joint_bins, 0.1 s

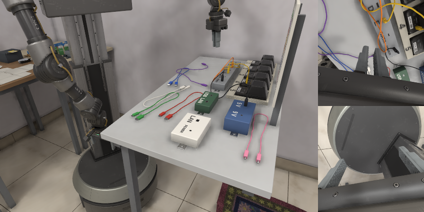R joints 21 -3 -123 39 -27 -16 8, 130 -71 506, -20 6 -98, -76 -64 11, 110. L joints 61 91 -80 125 -72 -15 23, 303 535 982, 7 6 -100, 99 -16 6, 12. Torso joints 856. Base. Camera 1084 -253 1239, -76 43 -48, 51 86 -4

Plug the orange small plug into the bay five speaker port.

128 128 128 128 128 128 128 255 127 128 129 121 128 131 141 28 128 128 128 128
